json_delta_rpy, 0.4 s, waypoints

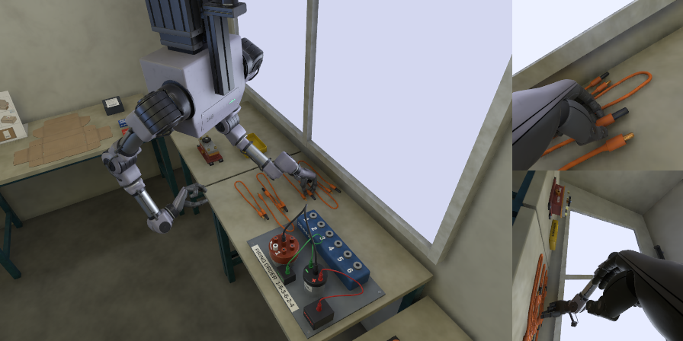R -68 -16 955, 70 69 -18, -53 67 52, 29, tips 15 25 124, 22 69 125, 5 69 125, -11 40 66, -27 37 60. L 260 342 836, 14 -8 -99, -52 -86 0, 14, tips 14 -30 125, 22 -60 125, 5 -59 125, -11 -40 66, -27 -37 59. Base. Camera 752 -780 1983, -44 63 -64, 84 53 -6

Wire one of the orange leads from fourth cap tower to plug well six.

{"right": {"position": {"x": -0.5, "y": -1.5, "z": 0.2}, "rotation": {"roll": -0.1, "pitch": -0.1, "yaw": 0.0}, "thumb": {"thumb_x": 0.1, "thumb_y": -0.2, "thumb_z": 0.0}, "index": {"index_x": 0.2, "index_y": -0.6, "index_z": 0.0}, "middle": {"middle_x": 0.0, "middle_y": 0.1, "middle_z": 0.0}, "ring": {"ring_x": -0.4, "ring_y": 0.2, "ring_z": -0.6}, "little": {"little_x": -0.3, "little_y": 0.6, "little_z": -0.3}}, "left": {"position": {"x": -2.8, "y": -2.3, "z": -4.5}, "rotation": {"roll": -0.4, "pitch": 0.1, "yaw": 0.1}, "grip": 0.05, "thumb": {"thumb_x": 1.5, "thumb_y": -11.6, "thumb_z": -3.0}, "index": {"index_x": 0.0, "index_y": 2.4, "index_z": -1.0}, "middle": {"middle_x": 0.0, "middle_y": 3.0, "middle_z": -0.8}, "ring": {"ring_x": -0.2, "ring_y": 0.7, "ring_z": -0.2}, "little": {"little_x": -0.4, "little_y": -0.3, "little_z": -0.6}}, "base": {"forward": 0.1, "left": 0.2, "turn_left": 0.0}}
